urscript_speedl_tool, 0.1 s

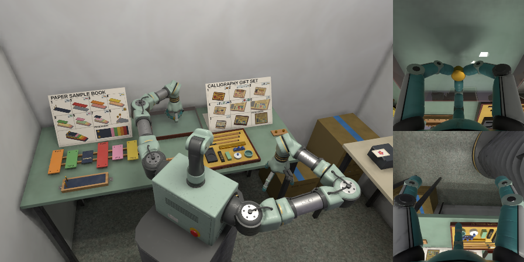R 386 1049 818, 0 100 0, -96 0 26, 142, tips 0 -82 147, 71 41 147, -71 41 147. L -119 1117 1335, 0 100 0, 74 0 68, 21, tips 0 18 131, 16 -9 132, -16 -8 131. Base. Camera 1159, 1 67 74, 100 -1 0

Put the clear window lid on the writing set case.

speedl(in_tool([0.000, 0.000, 0.000, 0.00, 0.00, 0.00]), a=5) # right
rq_move(0) # right
set_thumb([0.000, 0.000, 0.000]) # right
set_index([0.000, 0.000, 0.000]) # right
set_middle([0.000, 0.000, 0.000]) # right
speedl(in_tool([-0.032, -0.016, -0.161, 0.00, 0.00, 0.00]), a=5) # left
rq_move(245) # left
set_thumb([0.000, 0.000, 0.000]) # left
set_index([-0.013, 0.012, -0.001]) # left
set_middle([0.000, 0.000, 0.000]) # left
set_base([0.000, 0.000, 0.00])
